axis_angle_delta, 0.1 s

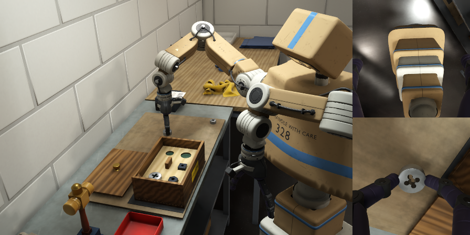R 257 -541 92, 0 0 -100, 48 88 0, 30, tips 0 -23 145, 0 24 146. L 344 35 147, 0 0 -100, 0 -100 0, 126, tips 0 75 146, 0 -74 147. Camera 925 590 815, -48 -75 -45, -83 56 -6

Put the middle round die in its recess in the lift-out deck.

right position: 0.9 3.9 3.7; rotation: 0.01 0.01 1.00 4.7; gripper: 1.5; thumb: 0.0 3.3 -1.7; index: 0.0 -4.8 -2.9
left position: 0.0 0.0 0.0
